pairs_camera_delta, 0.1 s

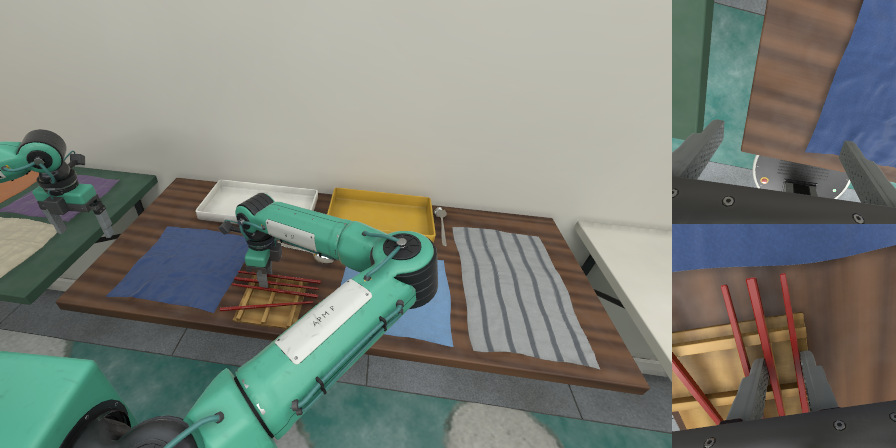R -182 139 901, -3 79 61, 12 -61 79, 32. L -609 14 846, -4 79 62, 100 8 -4, 110. Base. Camera 698, 4 -78 -62

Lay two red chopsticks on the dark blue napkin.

R: position x=+0 y=+0 z=+0 grip=-3 | base forward=+0 left=+0 turn_left=+0.0
